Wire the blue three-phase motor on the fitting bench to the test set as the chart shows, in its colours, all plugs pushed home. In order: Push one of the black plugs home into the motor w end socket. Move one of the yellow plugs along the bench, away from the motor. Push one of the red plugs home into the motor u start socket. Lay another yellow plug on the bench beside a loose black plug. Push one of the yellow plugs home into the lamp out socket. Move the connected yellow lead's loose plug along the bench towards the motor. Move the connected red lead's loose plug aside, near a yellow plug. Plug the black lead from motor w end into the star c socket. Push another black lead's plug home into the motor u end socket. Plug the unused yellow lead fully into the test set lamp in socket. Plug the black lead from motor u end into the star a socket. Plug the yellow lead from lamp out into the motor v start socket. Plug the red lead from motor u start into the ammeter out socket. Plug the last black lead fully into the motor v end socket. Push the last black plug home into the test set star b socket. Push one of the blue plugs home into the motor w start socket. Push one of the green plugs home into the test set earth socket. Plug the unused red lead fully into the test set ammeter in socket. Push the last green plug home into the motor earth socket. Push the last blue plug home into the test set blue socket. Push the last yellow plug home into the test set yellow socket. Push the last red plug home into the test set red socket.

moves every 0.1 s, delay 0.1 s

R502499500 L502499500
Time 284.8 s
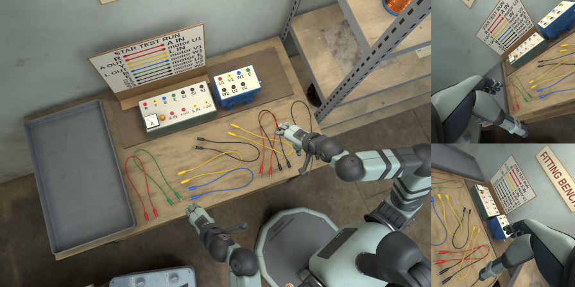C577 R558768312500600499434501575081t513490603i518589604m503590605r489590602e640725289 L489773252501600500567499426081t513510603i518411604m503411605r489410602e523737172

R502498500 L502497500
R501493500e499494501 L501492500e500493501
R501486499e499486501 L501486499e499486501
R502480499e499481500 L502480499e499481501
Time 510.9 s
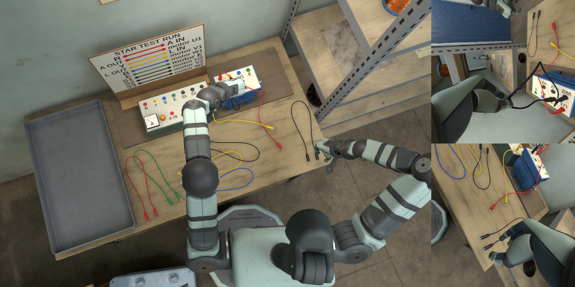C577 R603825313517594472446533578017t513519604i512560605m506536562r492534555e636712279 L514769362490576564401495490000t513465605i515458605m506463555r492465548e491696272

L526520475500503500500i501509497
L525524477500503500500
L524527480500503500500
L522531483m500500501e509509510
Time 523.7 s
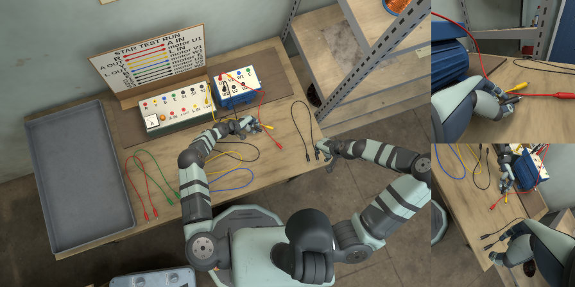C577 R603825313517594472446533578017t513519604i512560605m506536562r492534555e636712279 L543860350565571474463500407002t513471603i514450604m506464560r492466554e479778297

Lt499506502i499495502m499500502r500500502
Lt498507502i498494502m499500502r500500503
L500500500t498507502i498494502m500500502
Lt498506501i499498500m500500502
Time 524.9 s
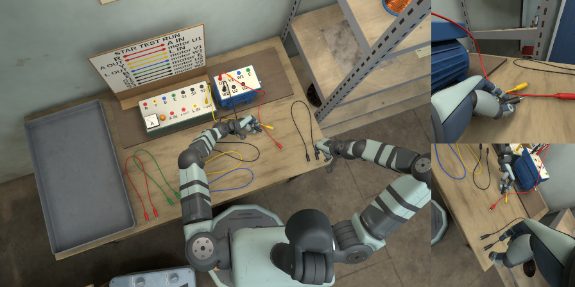C577 R603825313517594472446533578017t513519604i512560605m506536562r492534555e636712279 L543860351565571474463500407004t514473605i513449606m505464563r492466555e479778297

Lt499492498i501508498
Lt500483494i503517494m500500498r500500498
Lt501475490i504524489m500500497
Lt501475490i504524489r500500497
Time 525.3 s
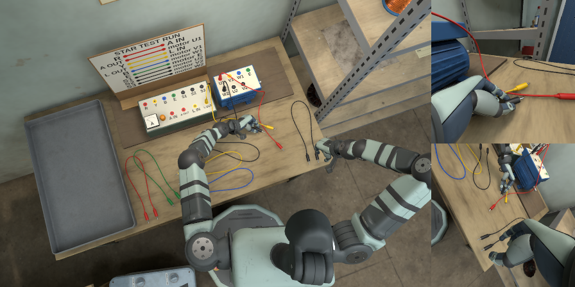C577 R603825313517594472446533578017t513519604i512560605m506536562r492534555e636712279 L543860351565571474463500407001t515471605i514452606m505464562r492466554e479778297

Lm500500497
L500501498m500500497r500500498
Lr500500498
Lm500500497r500500498
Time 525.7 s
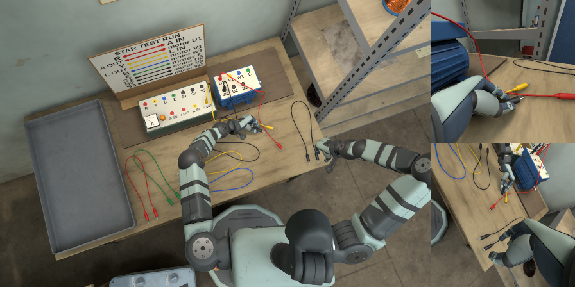C577 R603825313517594472446533578017t513519604i512560605m506536562r492534555e636712279 L543860351565571474463500407001t515471605i514452606m505464558r492466552e479778297

hold
Lm500500497r500500498
hold
hold
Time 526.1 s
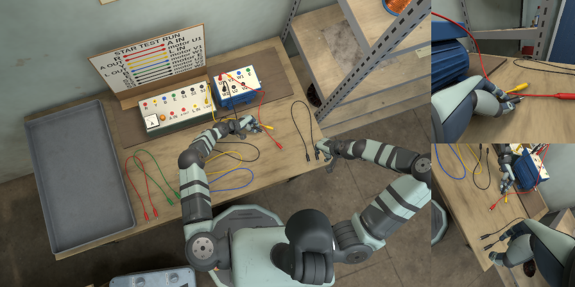C577 R603825313517594472446533578017t513519604i512560605m506536562r492534555e636712279 L543860351565571474463500407001t515471605i514452606m505464555r492466549e479778297

L500490497501500501500m500499499r500499499
L501477495503501502500
L502461494507504505500t501478492i503521491m500499499r500499499
L502450491510507508500t501480493i503519493r500499499
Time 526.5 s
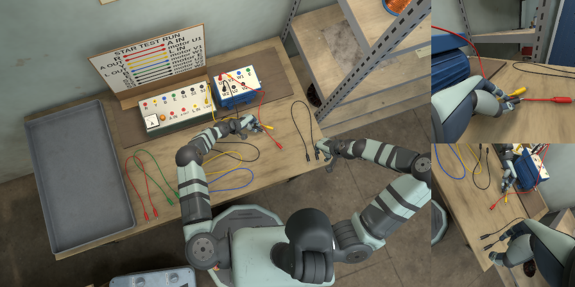C577 R603825313517594472446533578017t513519604i512560605m506536562r492534555e636712279 L543854350563573475462502408001t513471605i514452606m505463553r492465548e477772299

L501445491512508510500t501483494i502517494e495438501
L499446492513508511500t502481493i503520492r500499499e498441496
L497447495512508510500t502479492i504522491
L494448498511508510500t502477491i505524490
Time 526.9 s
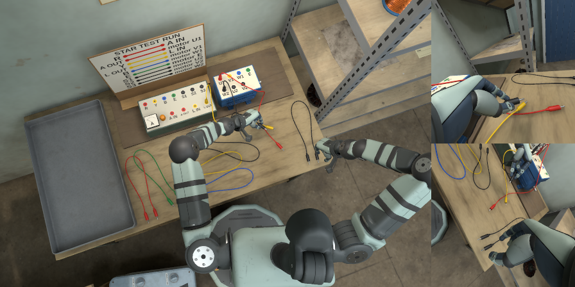C577 R603825313517594472446533578017t513519604i512560605m506536562r492534555e636712279 L543831347549586484450512414001t513470605i513451607m505462553r492464547e476745299

L488449502512508510500t502476490i505524489
L484450505512508510500
L478454509512508510500t502479492i504521491
L473457514512508511500t501485495i503515494
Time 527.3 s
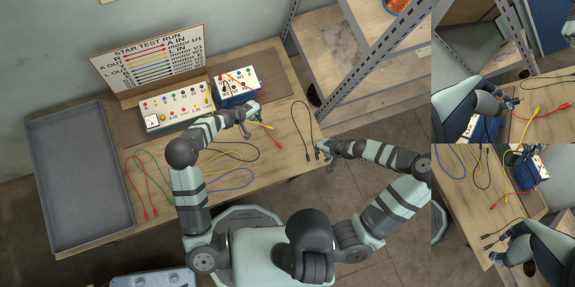C577 R603825313517594472446533578017t513519604i512560605m506536562r492534555e636712279 L537809349534594495438518423000t513470605i513452606m505462553r492464547e476723293

L470464517512508510500t500487496i502513495
L467468521512508510500
L464473524512508510500t501487496
L462477526513508510500
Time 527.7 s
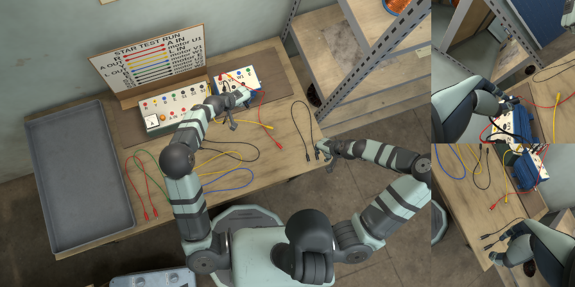C577 R603825313517594472446533578017t513519604i512560605m506536562r492534555e636712279 L523794359519598510427521435001t512471605i513451606m505462553r492464547e474713286

L462484527512507510500
L461488528512507510500
L460494530513507510500t501485495i503515495
L461500530513507510500
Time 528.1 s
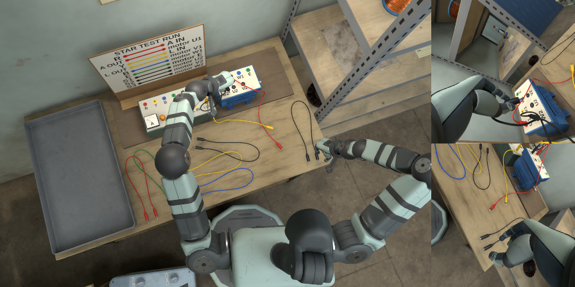C577 R603825313517594472446533578017t513519604i512560605m506536562r492534555e636712279 L506787372506596527417520448001t513471605i513451606m505462553r492464547e472714286

L462508530512508510500t501483494i503517494
L464516529512508510500t501482494i502519493
L471528523513507510500t502480492i502521491
L478538517513507510500t503478491i503522490
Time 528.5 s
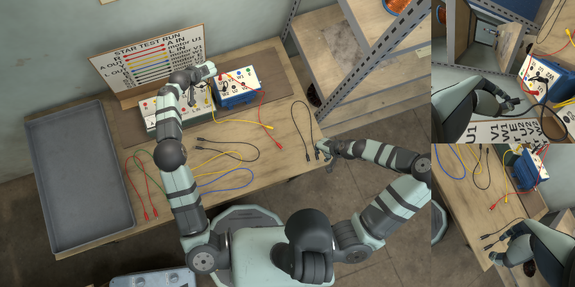C577 R603825313517594472446533578017t513519604i512560605m506536562r492534555e636712279 L489792386496590544409514462001t512470605i515451607m505462553r492464547e468726292

L487546509513507510500t503476490i503524489
L494549503513507510500
L499548499512507509500t503479492i504521491
L501542498510506508500t503485495i503515495
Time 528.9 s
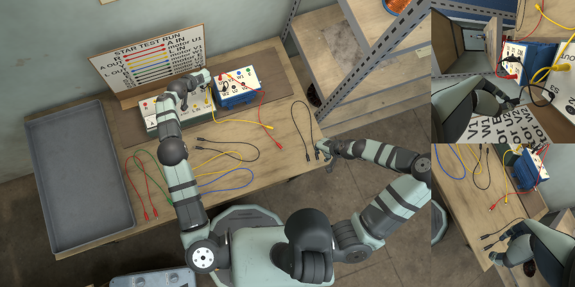C577 R603825313517594472446533578017t513519604i512560605m506536562r492534555e636712279 L484813391489579561403506475000t512470605i513452606m505462553r492464547e468741297

L500533497507504506500t502487496i502513496
L500522497505503504500
L500511498i501514495
L500503498
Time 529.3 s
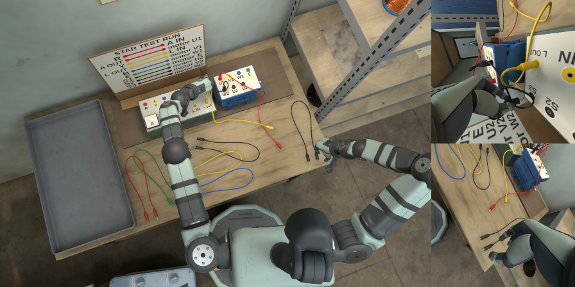C577 R603825313517594472446533578017t513519604i512560605m506536562r492534555e636712279 L484826390487571569402500481001t513470605i513451607m505462553r492464547e469751299

hold
hold
hold
L499502498501500498500
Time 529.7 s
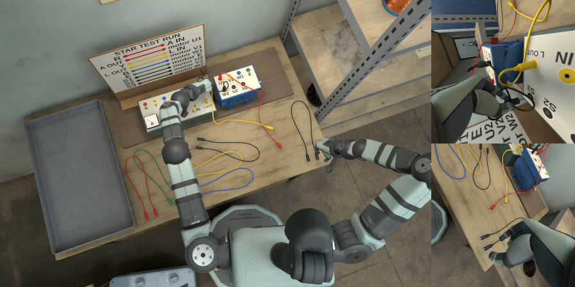C577 R603825313517594472446533578017t513519604i512560605m506536562r492534555e636712279 L484826390487571569402500481001t513471605i513451607m505462553r492464547e469752299

L498505496501500496500
L497506496
L498505497500500499500
L500504498
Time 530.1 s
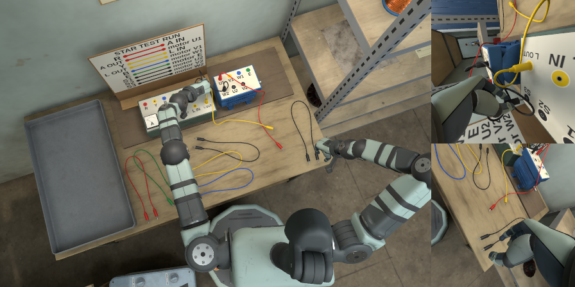C577 R603825313517594472446533578017t513519604i512560605m506536562r492534555e636712279 L483828390489571569402503481001t513471605i513451607m505462553r492464547e468755298

L501503498
L501503498
L500502498
hold
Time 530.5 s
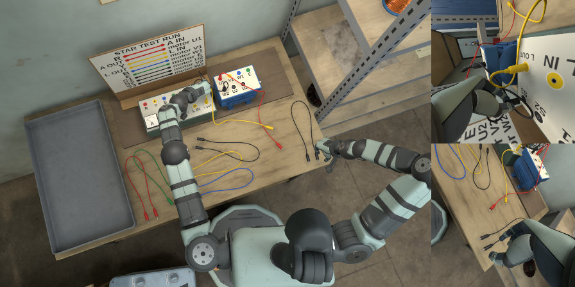C577 R603825313517594472446533578017t513519604i512560605m506536562r492534555e636712279 L483830390489571569402504481001t513471605i513451607m505462553r492464547e468757298

hold
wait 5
L500500498
hold
hold
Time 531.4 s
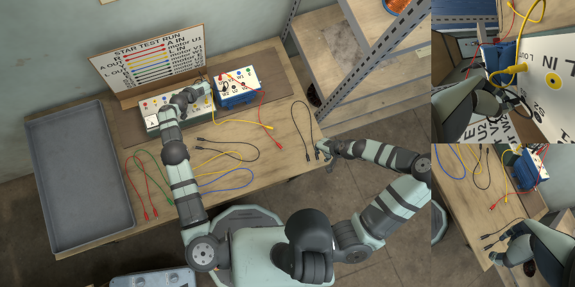C577 R603825313517594472446533578017t513519604i512560605m506536562r492534555e636712279 L483830390489571569402504481001t513471605i513451607m505462553r492464547e468757298

hold
L499500499
L498501499
L498503498t501485496i503515495
L498504497t501483495i503517494
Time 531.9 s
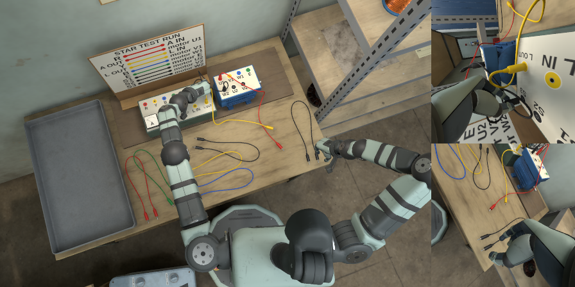C577 R603825313517594472446533578017t513519604i512560605m506536562r492534555e636712279 L483830390489571569402504481001t513470605i513451607m505462553r492464547e468758298

L498505497t501482494i503519493
L499504498t502480492i503522491
L500502499t504478491i503524490
Lt504477490i501525488
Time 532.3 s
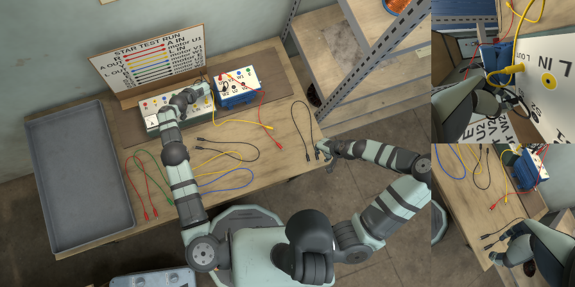C577 R603825313517594472446533578017t513519604i512560605m506536562r492534555e636712279 L483831389490571569402504481000t510469605i517451607m505462553r492464547e468759298

Lt504483492i503518491
Lt506485494i503515493
Lt507485494i503514493
hold
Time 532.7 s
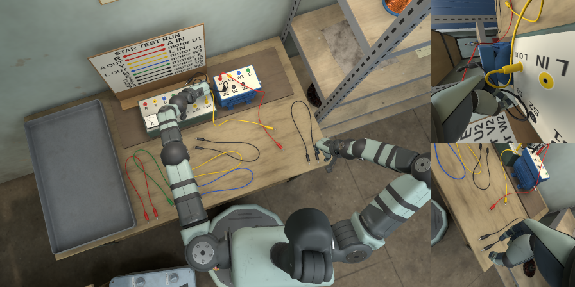C577 R603825313517594472446533578017t513519604i512560605m506536562r492534555e636712279 L483832390489572569402504481000t507460602i515463603m505462553r492464547e468759298

hold
hold
hold
Lt508490496i502509495r500500501
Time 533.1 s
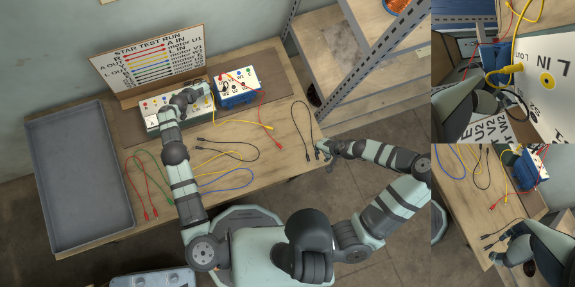C577 R603825313517594472446533578017t513519604i512560605m506536562r492534555e636712279 L483832390489571569402504481000t507459602i515464603m505462553r492464547e468759298

Lt506504501i499494501m500501504r500501504
Lt505519503i497478504m500501508
Lt505524504i497473505m500501505r500502506
Li496469505m500500503r500501506
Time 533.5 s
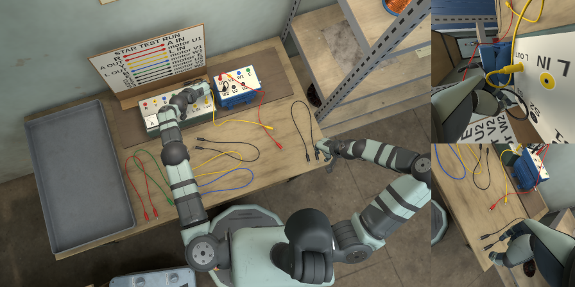C577 R603825313517594472446533578017t513519604i512560605m506536562r492534555e636712279 L483832390489571569402504481000t507461601i515462601m505464558r492465550e468759298

Lt504514502i498476501m500500502
Li499485499r500500502
Lm500500503
Li500497500
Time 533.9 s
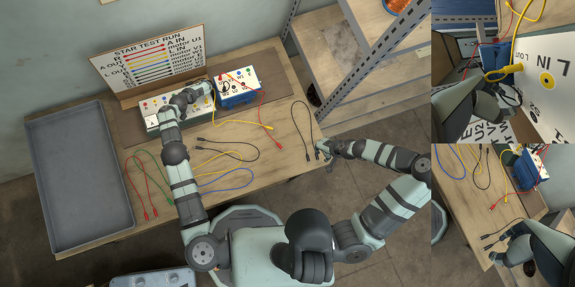C577 R603825313517594472446533578017t513519604i512560605m506536562r492534555e636712279 L483832390489571569402504481021t513481604i512431605m505464561r492466556e468759298

Li500502500
Li500504501
Li500506501
Li500506501
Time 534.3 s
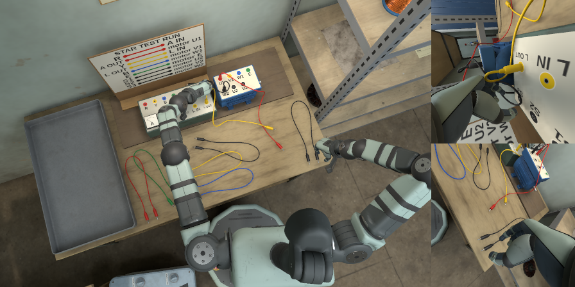C577 R603825313517594472446533578017t513519604i512560605m506536562r492534555e636712279 L483832390489571569402504481021t513481604i512433605m505464562r492466556e468759298

L500498498i500506500
L501495493i501505500
L502491486
L504483479i501503500e496467498
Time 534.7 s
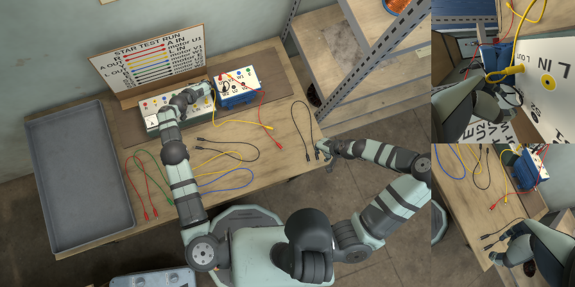C577 R603825313517594472446533578017t513519604i512560605m506536562r492534555e636712279 L483831388489571569402504481018t513481604i513439606m505464562r492466556e468757298

L504477475
L503475475
L502477479
L502482485i499499500
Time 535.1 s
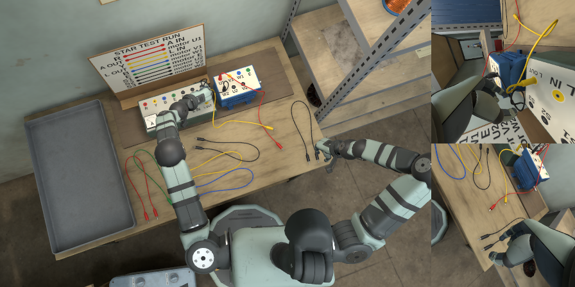C577 R603825313517594472446533578017t513519604i512560605m506536562r492534555e636712279 L484821378489571569402504481016t513481604i513441606m505464562r492466556e466740296

L501487489
L501492493
Li500499500
hold
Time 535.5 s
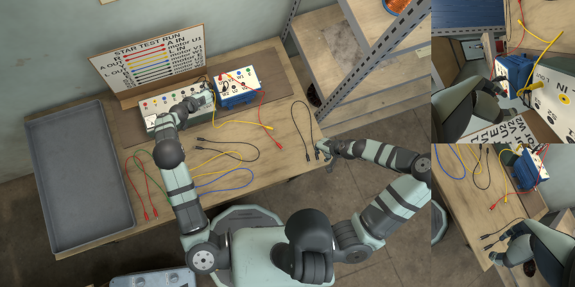C577 R603825313517594472446533578017t513519604i512560605m506536562r492534555e636712279 L485816375489571569402504481017t513481604i513440606m505464562r492466556e467732294

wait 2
L499500499
L497499498 B500500498
L494499497500499500500 B500500495
L492499496500498500500 B500500493
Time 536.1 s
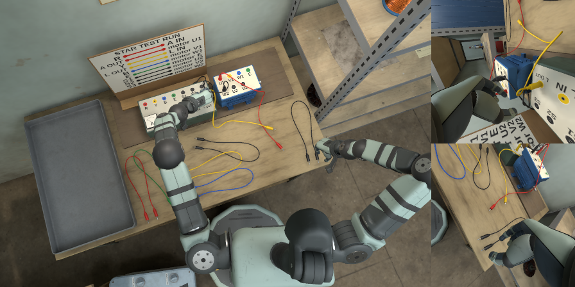C577 R603825313517594472447533578017t513519604i512560605m506536562r492534555e636712279 L485817375490571569402504481017t513481604i513440606m505463562r492466556e466732294

L490499494500498500500 B500500491
L487499494501498500500 B500500488
L485499493501497500500 B500500486
L483499492500497500500 B500500484
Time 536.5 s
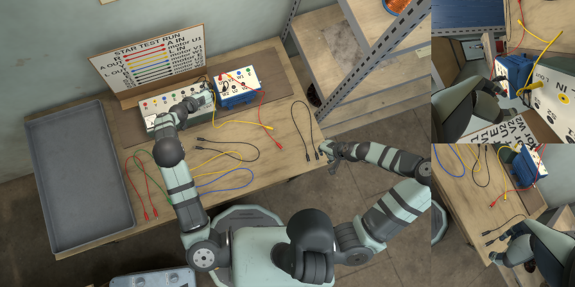C577 R606825311516594471449533579017t513519604i512560605m506536562r492534555e638712276 L485817375490571570402504481017t513481604i513440606m505463562r492466556e466731295

L481499492500497500500 B500500482
L480500491500496500500 B500500481
L478499490500496500500 B500500480
L477499490500496500500 B500500479
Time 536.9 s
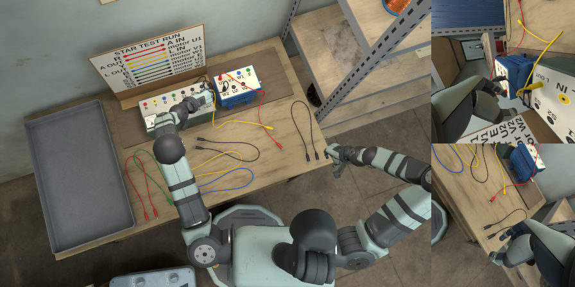C577 R611825307515594470454533582017t513519604i512560605m506536562r492534555e641712271 L485817375489571569402504481017t513481604i513440606m505463562r492466556e467730297

L476499490500496500500 B500500478
L475499490500496500500 B500500477
L475499489500495500500 B500500476
L476499489500495500500 B500500477
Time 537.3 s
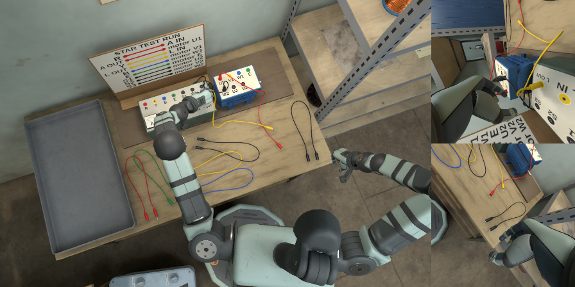C577 R618825302512594469459533585017t513519604i512560605m506536562r492534555e644712265 L485817375490571569402504482017t513481604i513440606m505463562r492466556e467728299

L476500489500496500500 B500500477
L476499490500496500500 B500500478
L477499491500496500500 B500500479
L479499491500496500500 B500500480
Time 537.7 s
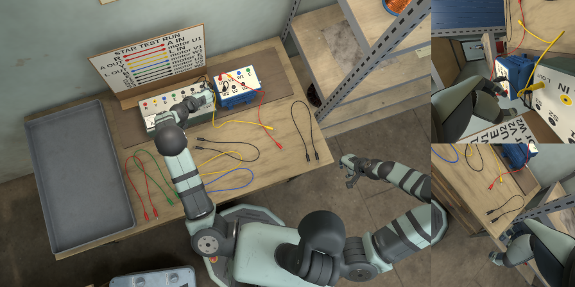C577 R624825297510594469465533588017t513519604i512560605m506536562r492534555e648712257 L486816375490571569402504482017t513481604i513440606m505463562r492466556e468727302

L480499491500496500500 B500500481
L481499492500496500500 B500500482
L483499493500497500500 B500500484
L486499494500498501500 B500500487
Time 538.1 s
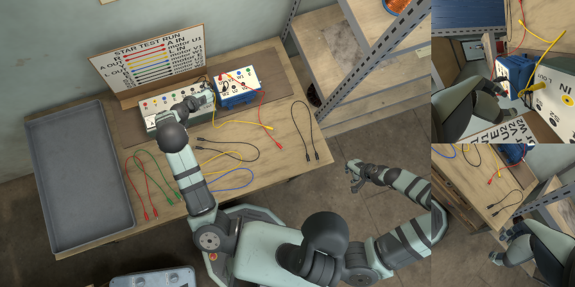C577 R628825292508594468470533590017t513519604i512560605m506536562r492534555e650712251 L486817375490571569402504482017t513481604i513440606m505463562r492466556e469726304

L488499495500498500500 B500500489
L490500495500498500500 B500500491
L493500496 B500500493
L496499497501499500500 B500500495
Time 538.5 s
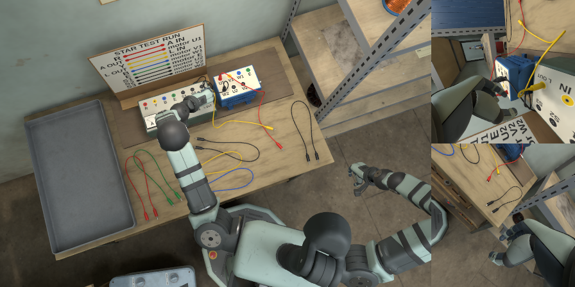C577 R631825290507594468473533591017t513519604i512560605m506536562r492534555e652712248 L486817375490572569402504482017t513481604i513440606m505463562r492466556e470725305

hold
L500499499500500500500
L500499499
hold
